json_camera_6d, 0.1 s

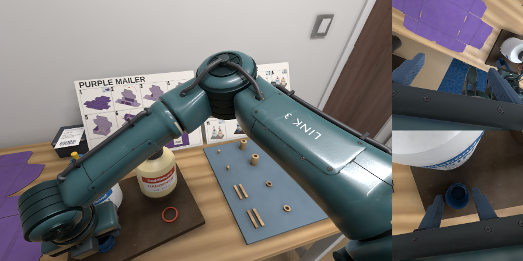R -213 239 395, -10 64 76, 91 -25 33, 50. L -542 -28 145, 0 81 59, 88 -28 38, 110. Base. Head -19 36. Camera 487, 0 -80 -59
{"right": {"position": [-0.213, 0.239, 0.395], "rotation": [-0.408, -0.723, 0.557, 0.908, -0.255, 0.333], "gripper": 0.050}, "left": {"position": [-0.542, -0.028, 0.145], "rotation": [-0.472, -0.521, 0.711, 0.882, -0.280, 0.380], "gripper": 0.110}, "base": [0.000, 0.000, 0.000], "head": [-0.328, 0.637]}

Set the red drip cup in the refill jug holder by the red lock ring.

{"right": {"position": [-0.213, 0.227, 0.387], "rotation": [-0.408, -0.723, 0.557, 0.908, -0.255, 0.333], "gripper": 0.050}, "left": {"position": [-0.542, -0.028, 0.145], "rotation": [-0.472, -0.521, 0.711, 0.882, -0.280, 0.380], "gripper": 0.110}, "base": [0.000, 0.000, 0.000], "head": [-0.326, 0.636]}
